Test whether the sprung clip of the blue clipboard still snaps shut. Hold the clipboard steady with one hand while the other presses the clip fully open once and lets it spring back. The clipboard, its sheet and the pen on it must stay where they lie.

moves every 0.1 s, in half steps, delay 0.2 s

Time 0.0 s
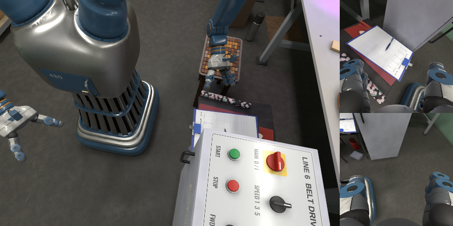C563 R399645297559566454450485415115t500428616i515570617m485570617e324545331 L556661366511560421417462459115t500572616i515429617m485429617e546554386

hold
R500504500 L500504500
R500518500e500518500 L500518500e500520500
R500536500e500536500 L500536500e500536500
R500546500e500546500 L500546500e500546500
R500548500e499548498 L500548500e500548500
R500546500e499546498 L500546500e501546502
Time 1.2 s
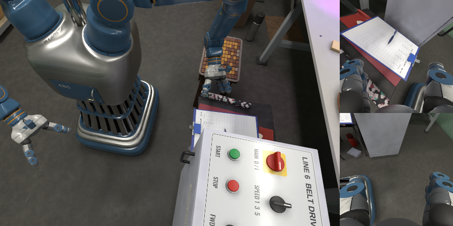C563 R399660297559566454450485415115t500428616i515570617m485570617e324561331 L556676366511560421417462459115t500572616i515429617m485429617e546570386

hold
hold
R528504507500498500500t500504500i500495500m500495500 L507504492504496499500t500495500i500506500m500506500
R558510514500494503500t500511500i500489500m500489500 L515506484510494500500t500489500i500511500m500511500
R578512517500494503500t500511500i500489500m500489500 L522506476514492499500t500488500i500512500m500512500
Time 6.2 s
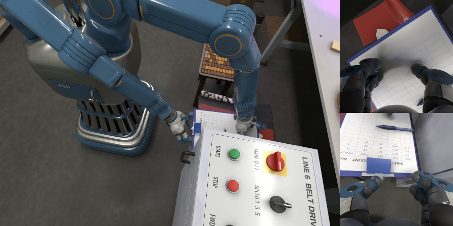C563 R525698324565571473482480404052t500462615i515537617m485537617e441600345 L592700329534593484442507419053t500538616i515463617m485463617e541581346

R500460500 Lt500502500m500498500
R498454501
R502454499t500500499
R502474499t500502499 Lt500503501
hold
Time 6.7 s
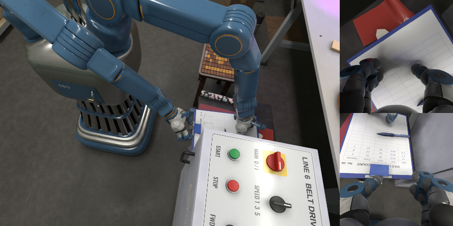C563 R525689324564571472482479404056t500459617i515537617m485537617e442591343 L592700329534593484442507419053t500539615i515463617m485463617e541581346

Lm499498501
L500512500
R500496500t500497499i500503500m500503500 L500508500t500506501i500497500m499495501
R494476499t500492499i500509500m500509500 L497488502t500513500i500491500m499488500
R486454495t500486500i500514500m500514500 L492460503t500521499i500486500m499480499
R463438491t500483500i500518500m500518500 L481428504t500519499i500482500m500481499e487422480
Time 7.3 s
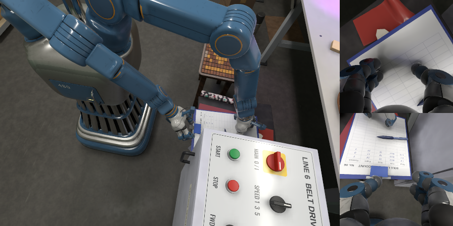C563 R525687324564571472482478404055t500460616i515538617m485538617e443587343 L592700329534593484442507419054t500539616i515462617m485462617e541581346

R440434487t500481500i500518500m500518500 L467414513t500516500i500481500m500483500e480406477
R424442482t500481500i500520500m500520500 L454412519t500514500i500481500m501486500e471406472
R416454481t500484500i500516500m500516500 L447414520t500511500i500484499m501487499e465406477
R420466483 L447426520m500491499e465420484
R432476486 L455442517t500504500m500495500
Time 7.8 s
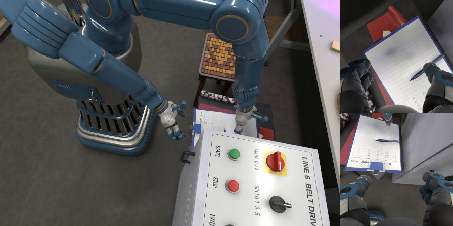C563 R513672322564571472482478404100t500438616i515560618m485560618e434570332 L585682331534593484442508419103t500564616i515440618m484438618e536560340

R461488492501500502500 L473470510
Lt500501500
L500502500
hold
hold
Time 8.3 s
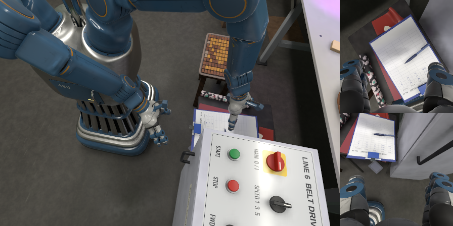C563 R499666319564572472482479404115t500428616i515571618m485571618e422562325 L576669335534593484442508419115t500572616i515429617m485429617e530547337

hold
R500500500
hold
hold
hold
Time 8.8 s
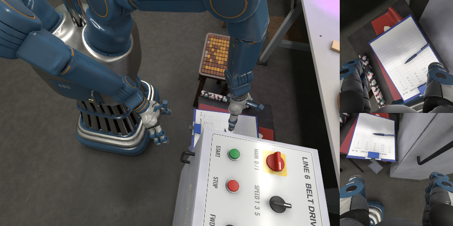C563 R499666319564572472482479404115t500428616i515570618m485570618e423562325 L576669335534593485442508419115t500572616i515429617m485429617e530547337

hold
hold
hold
hold
hold
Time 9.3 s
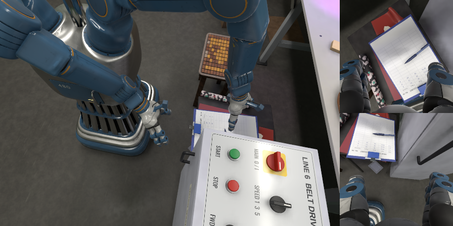C563 R499666319564572472482479404115t500428616i515570618m485570618e423562325 L576669335534593485442508419115t500572616i515429617m485429617e530547337

done
